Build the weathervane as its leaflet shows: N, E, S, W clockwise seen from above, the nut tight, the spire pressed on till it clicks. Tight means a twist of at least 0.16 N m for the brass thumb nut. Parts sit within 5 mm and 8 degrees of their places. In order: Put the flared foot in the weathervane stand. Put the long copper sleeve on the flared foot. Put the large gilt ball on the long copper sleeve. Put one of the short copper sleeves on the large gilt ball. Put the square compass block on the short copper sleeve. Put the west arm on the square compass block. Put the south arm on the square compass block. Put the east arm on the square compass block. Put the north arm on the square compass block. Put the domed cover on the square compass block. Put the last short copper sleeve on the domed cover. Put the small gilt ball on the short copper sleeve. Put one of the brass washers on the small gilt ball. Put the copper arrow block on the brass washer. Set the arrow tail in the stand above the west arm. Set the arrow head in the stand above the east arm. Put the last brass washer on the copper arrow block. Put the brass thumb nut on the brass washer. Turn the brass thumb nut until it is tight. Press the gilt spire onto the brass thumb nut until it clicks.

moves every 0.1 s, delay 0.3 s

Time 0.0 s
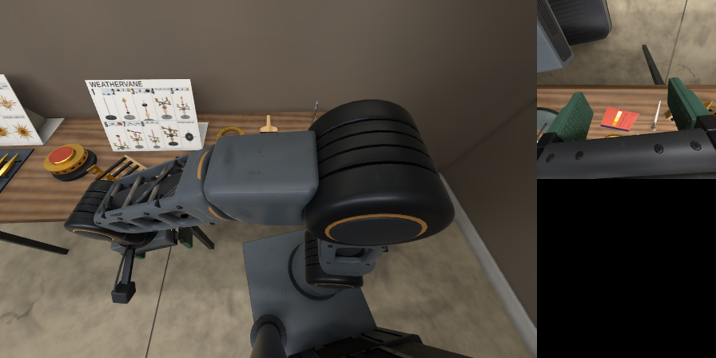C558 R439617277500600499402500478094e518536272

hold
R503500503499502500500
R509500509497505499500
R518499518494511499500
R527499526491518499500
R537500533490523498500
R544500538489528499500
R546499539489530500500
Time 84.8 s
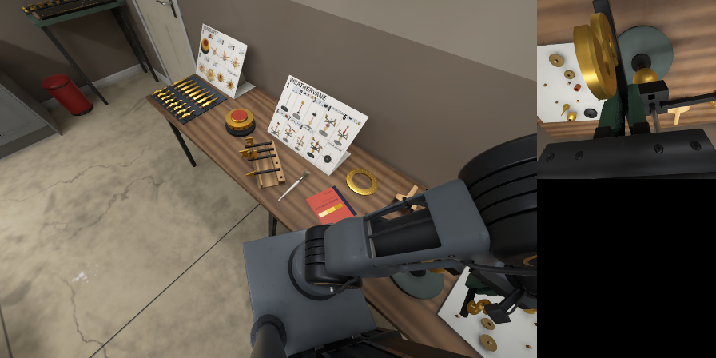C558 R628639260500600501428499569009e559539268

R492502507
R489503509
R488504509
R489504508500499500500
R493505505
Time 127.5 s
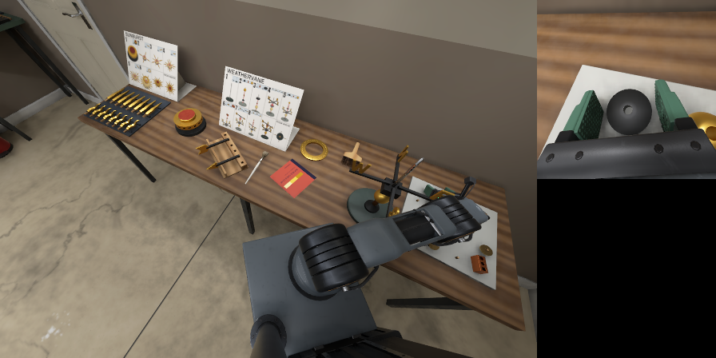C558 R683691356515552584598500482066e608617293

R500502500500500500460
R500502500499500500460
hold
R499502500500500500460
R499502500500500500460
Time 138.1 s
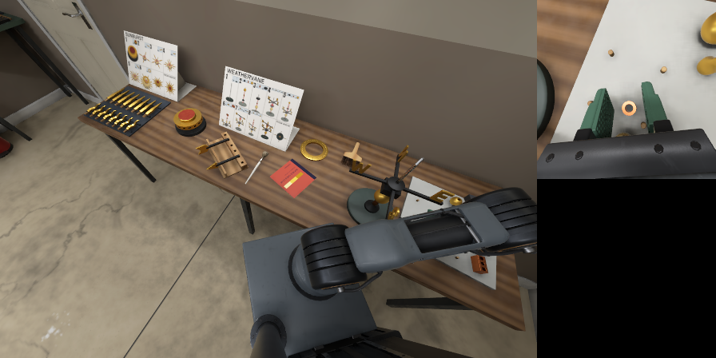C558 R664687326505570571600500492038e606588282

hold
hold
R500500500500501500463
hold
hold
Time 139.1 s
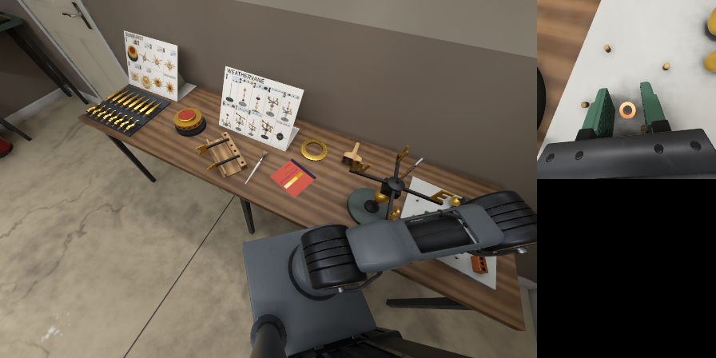C558 R664690326506570571600500491026e607589282

hold
hold
R500496500
R500491500
R500482500
R500470501501499500500
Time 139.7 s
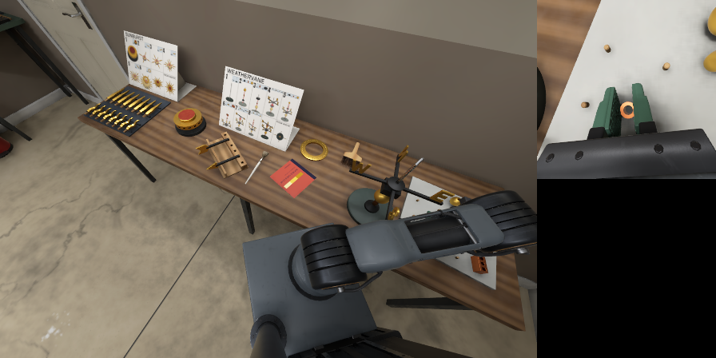C558 R664689326506570571600500491018e606589282

R499456502501497500500
R497446502502496500500
R494439503503494500500
R492436505503492499500
R487437506502490498500
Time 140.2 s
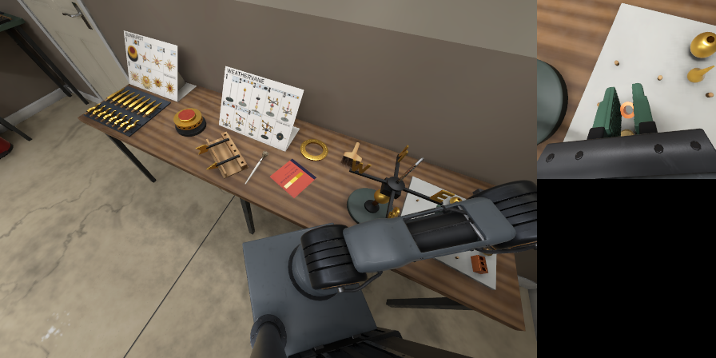C558 R664670327504569572600500495018e601576281

R481438506501488498500
R473440506500486498500
R466444506500484498500
R458450504499484499500
R452455501498484500500
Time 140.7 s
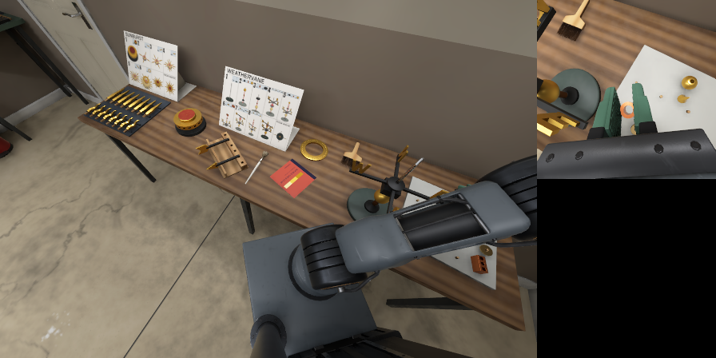C558 R655635329492567574599496514018e587557280

R447458500498484502500
R446461498498484503500
R450467497498485502500
R457473497498488502500
R469481497498491502500
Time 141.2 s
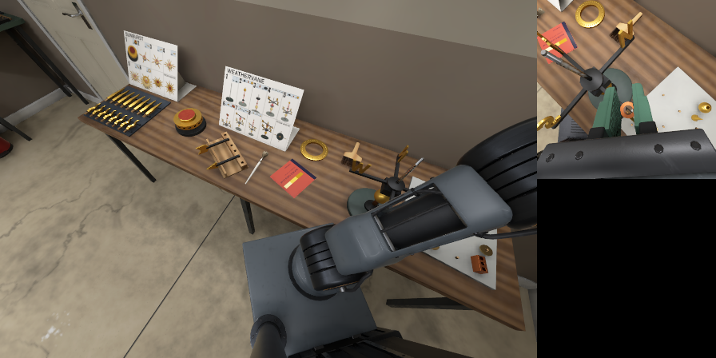C558 R629610330471569566590496543018e566542278

R481488498499494501500
R492494500500497501500
hold
R500500500
hold
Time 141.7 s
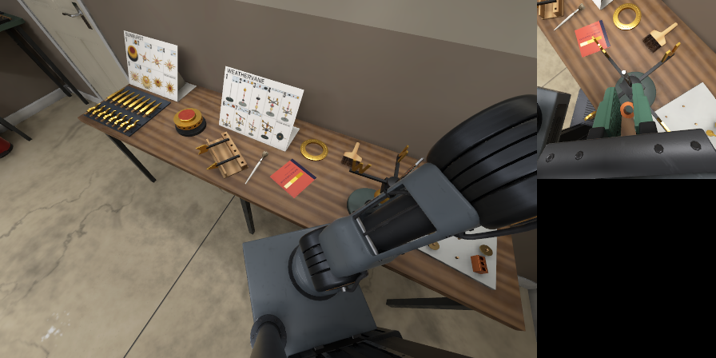C558 R614600329461570560583499555018e555538277

R499500500
R498500503
R496501507
R491501513
R488502518
R487503518
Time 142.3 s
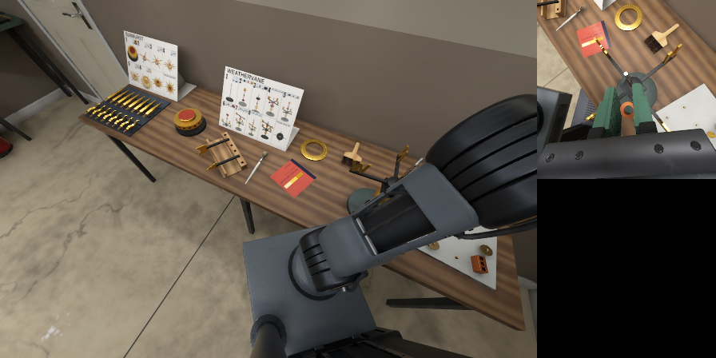C558 R613600330461570560583499555018e555538277

R488503516
R491505512
R495507508
R498510503
R500513501
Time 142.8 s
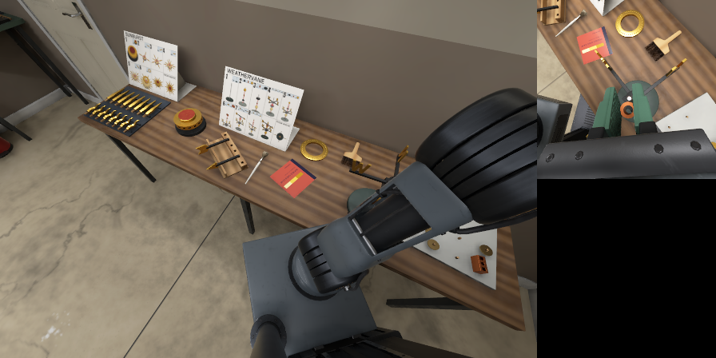C558 R607602338461570560583500555018e552537279

R501519500
R501526500
R501533500
R501540500
R501543500
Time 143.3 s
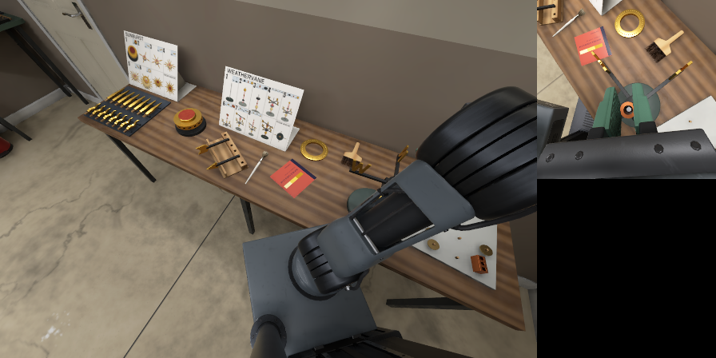C558 R606609340461570560583499555018e554538280

R501541500
R500533500
R500524499
R500514500
R500506500
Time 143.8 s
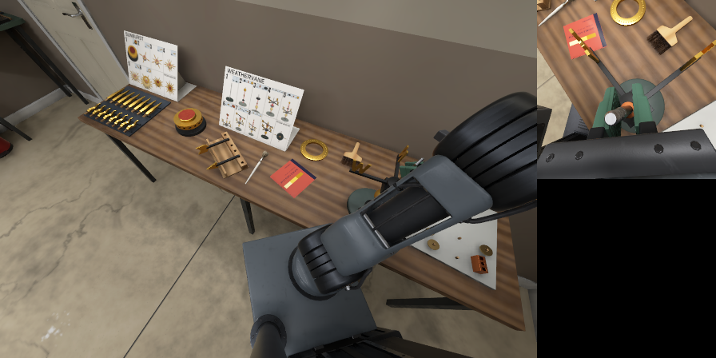C558 R606632340461570560583500555018e566543285

R500502500
hold
R500500500
hold
R500500500500500500515
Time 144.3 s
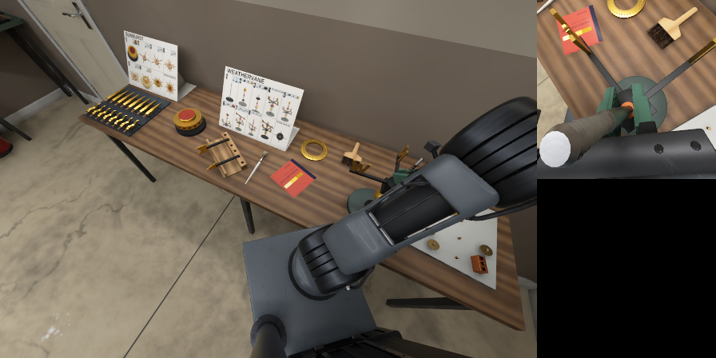C558 R606638340461570560583499555018e568544286

hold
hold
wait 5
R502497497
R505494492
R509490486500499499500
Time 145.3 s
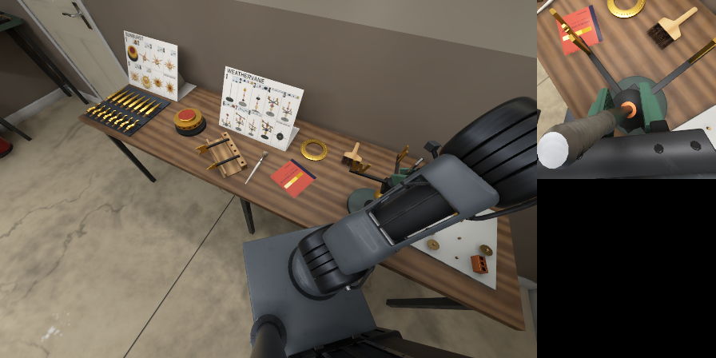C558 R606638340461570560583499555033e568544286

R510486480499497496517
R508483474498492491500
R503483471496485487500
R494484473495478482500
R486485479494473479500
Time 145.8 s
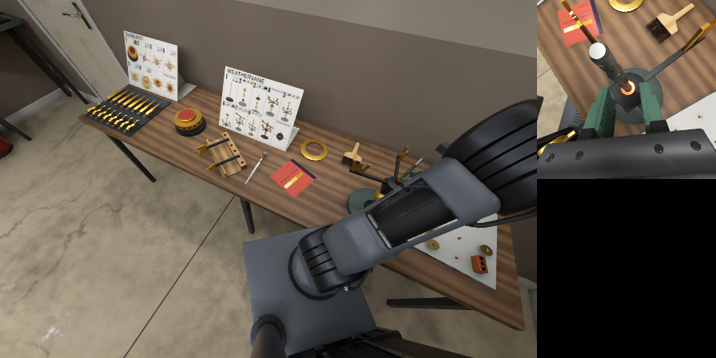C558 R610631331463574557580494560033e565542281

R478486488494469479500
R474487497495466479500
R473488505496465480500
R473489511496465481500
R476491516497465483500
